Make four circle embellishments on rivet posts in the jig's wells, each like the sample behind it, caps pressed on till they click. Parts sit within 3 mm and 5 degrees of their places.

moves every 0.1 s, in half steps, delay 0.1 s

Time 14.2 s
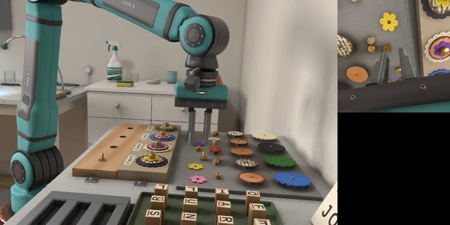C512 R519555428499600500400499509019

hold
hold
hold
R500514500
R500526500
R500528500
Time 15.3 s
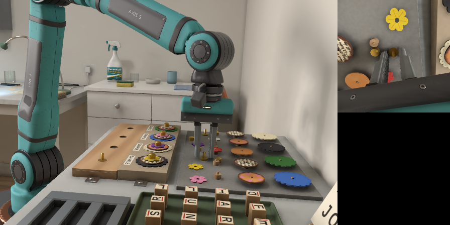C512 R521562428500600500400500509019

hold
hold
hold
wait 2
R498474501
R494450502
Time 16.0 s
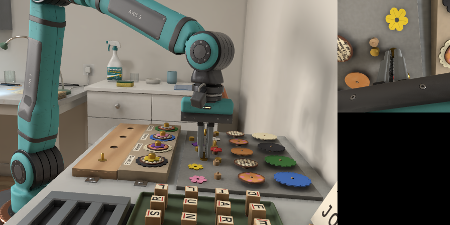C512 R521562428500600500400500509004

R474436504
R446442511
R414458516
R390474521
R373488523
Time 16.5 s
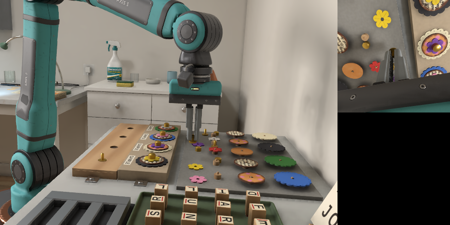C512 R512552430500600500400500509004

R367494523
R363498523
R363500525
R370504525
R382508522
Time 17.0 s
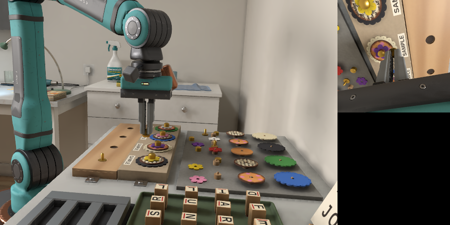C512 R488551434501600500400501509004

R405518517
R430524513
R460520508
hold
R494502502
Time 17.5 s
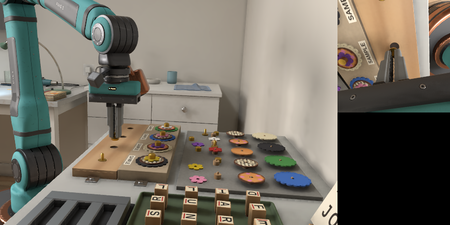C512 R469555438500600501400500509004

hold
hold
R498508501
R497520499
R497524499
R498518501
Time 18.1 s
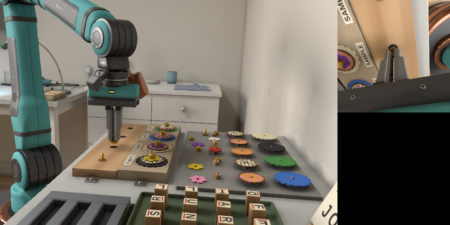C512 R469557438500600500400500509004

R498510501
R499508503
hold
hold
hold
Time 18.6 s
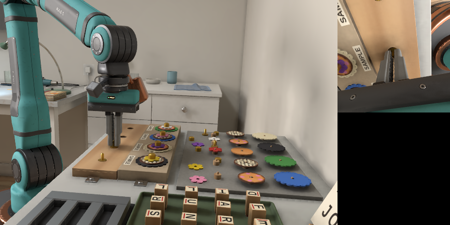C512 R469560438500600500400500509004

hold
hold
R498500501
hold
R498500501500500500523
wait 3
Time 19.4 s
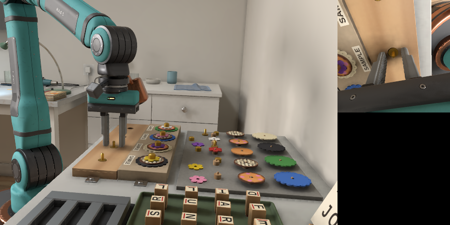C512 R468560438500600501400500509027

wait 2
R500476500
R503456501
R522446506
R546454514500500500492
R582468521
R604480527
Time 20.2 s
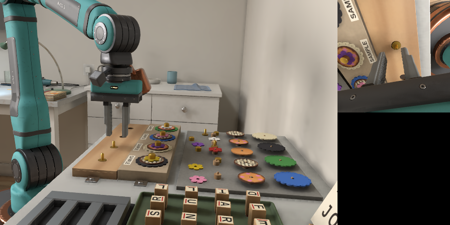C512 R471553438500600500400500509024

R620488531
R626494533
R629498532499500498500
R630498534
R630498534
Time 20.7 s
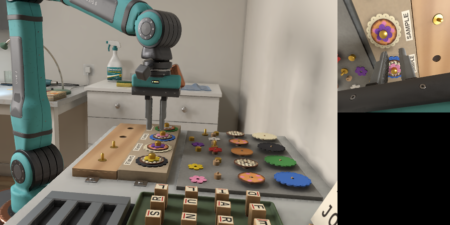C512 R495551444499600500400499509019

R628500534
R622506530
R613514528
R589528522
R565536517
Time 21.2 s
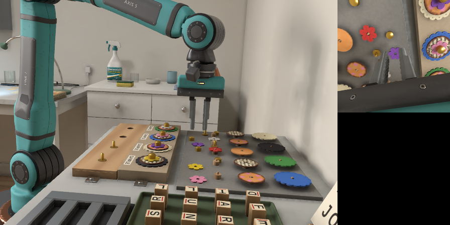C512 R522552450500600500400500509019

R537530511
hold
hold
hold
hold
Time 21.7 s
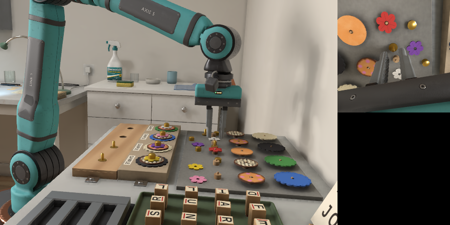C512 R530557452500600500400500509019

hold
hold
R499498498
hold
hold
R498498501
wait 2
R498514501
R498526501
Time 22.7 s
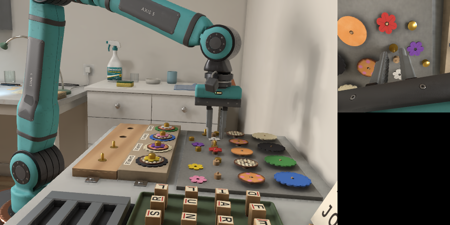C512 R530557452500600500400500509019

R498530501
R498520501
hold
hold
hold
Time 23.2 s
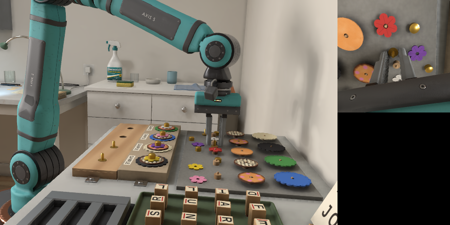C512 R530562452500600500400500509019

R498498501500500500480
hold
hold
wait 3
R498474501
R496450501
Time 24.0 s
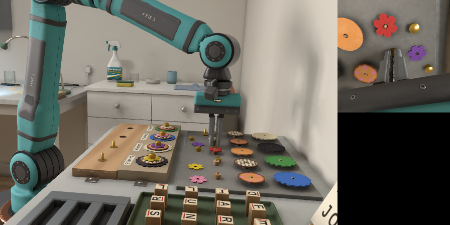C512 R530562452500600500400500509004

R475436503
R451442507
R418460511
R398474513
R381488516
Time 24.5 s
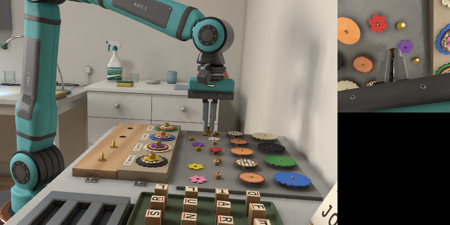C512 R524552453500600500400500509004

R375494516
R373498517
R371498518
R371498518
R373498517
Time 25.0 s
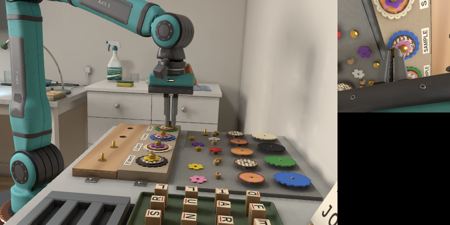C512 R499551456501600500400501509004

R379502516
R391510514
R412520512
R435526509
R462520507
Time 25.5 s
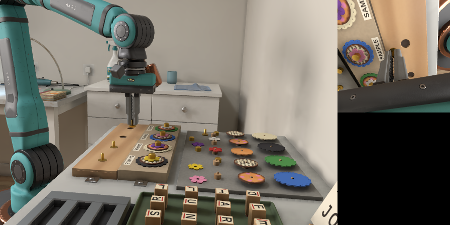C512 R475553459501600500400501509004

hold
hold
hold
R498510501
R498520501
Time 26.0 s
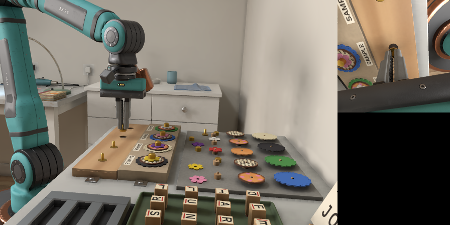C512 R471555460500600500400500509004

R498524501
R500518500
R500510500
R500506500
R498504501
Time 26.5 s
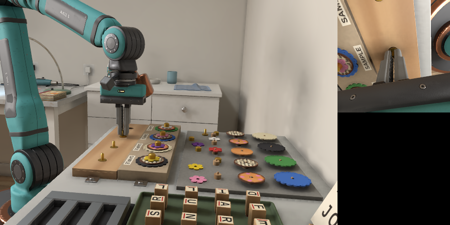C512 R471559460500600500400500509004

hold
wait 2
R498500501
hold
hold
R498500501500500500523
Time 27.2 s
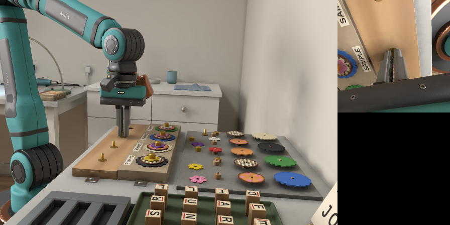C512 R471560460500600500400500509004

hold
hold
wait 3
R500476500
R503456501
R520446507500494500500
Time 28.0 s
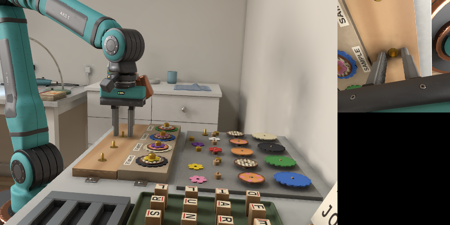C512 R471560460500600500400500509027

R544452517500486500492
R572468529500480500500
R594478535500478500500
R607488541500478500500
R615494544500478500500
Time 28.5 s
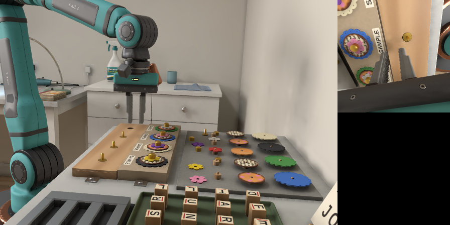C512 R481551463500600500400500500019

R618498545502478499500
R618498545501478497500
R618498545501478497500
R616498546499480498500
R610506542500480500500
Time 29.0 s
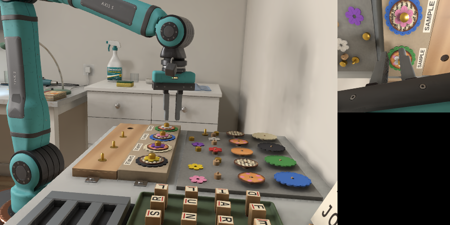C512 R505551472500600500401500484019

R599514538502480499500
R581528530502478499500
R559536524501478497500
R534530514
hold
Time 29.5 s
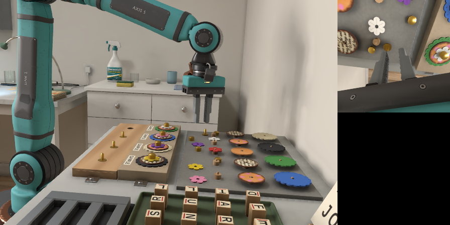C512 R525555479499600500405499470019

R503504501500498500500
hold
hold
hold
R497512499
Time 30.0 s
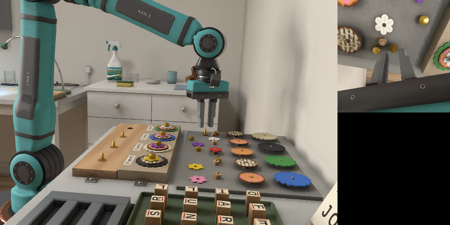C512 R527557480500600500406500466019

R497524499
R497528499
R500520500
R498508501
hold
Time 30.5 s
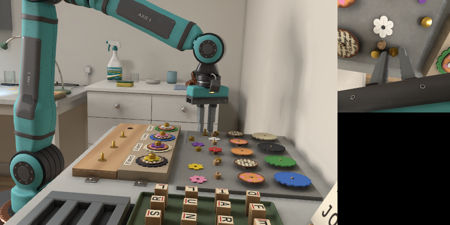C512 R527561480500600500406500466019

hold
R498498501500500500481
hold
hold
hold
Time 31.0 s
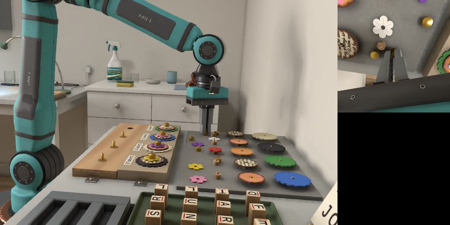C512 R527562480500600500406500466005

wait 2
R497474499
R494450500
R472438500500508500500
R445442503499516498500
R411460504500522500500
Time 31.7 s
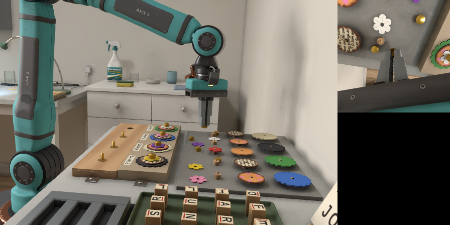C512 R525555480500600500405500468004

R387474504500524500500
R370488505500526500500
R364494505500526500500
R360498505500526500500
R360500505500526500500
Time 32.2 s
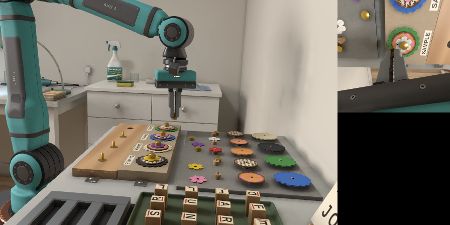C512 R501551481501600500401501485004

R367504506500524500500
R379510506501524502500
R403518505501524502500
R428524503501524502500
R458520502500518500500
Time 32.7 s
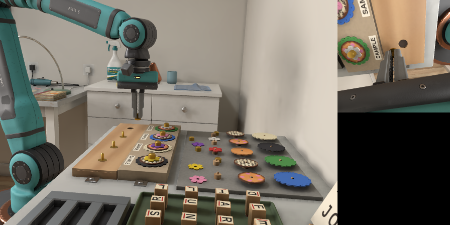C512 R476553482500600500400500503004

hold
hold
hold
hold
R498510501
R499520498
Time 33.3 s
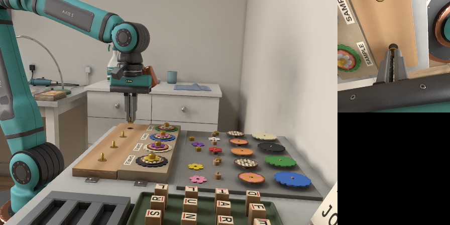C512 R473555482500600500400500509004

R499524498
R499516498
R498510501
R498508501
hold
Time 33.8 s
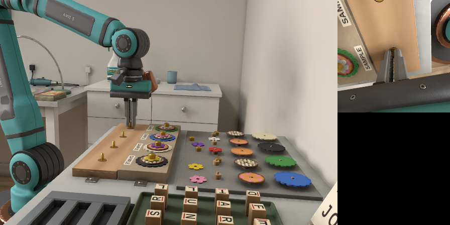C512 R473559482500600500400500509004

hold
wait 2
R498500501
hold
hold
R498500501500500500523
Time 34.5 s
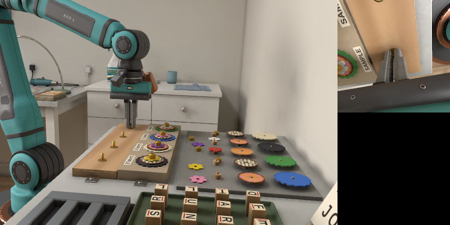C512 R473560482500600500400500509004

hold
R498498501
hold
hold
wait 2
R498476501
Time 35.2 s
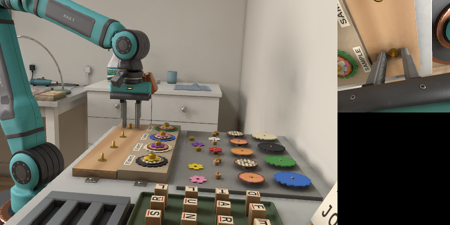C512 R473560482500600500400500509027

R502456499
R521446494
R547454483500500500540
R579468472500500500540
R603480463500500500540
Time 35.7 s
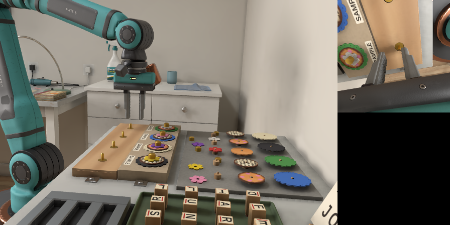C512 R477553481500600500400500509040

R616490457500500500525
R625496456
R626498455
R626498455
R626498455
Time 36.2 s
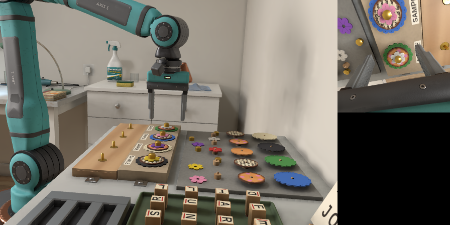C512 R502551472500600501400500509075

R626498455
R628498455
R628498453
R628498453
R626498455
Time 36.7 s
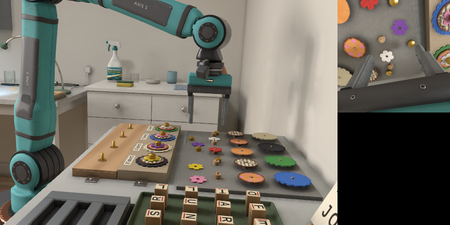C512 R529551462500600501400500509075

R626498455
R625500456
R618506457
R607516461
R587530469
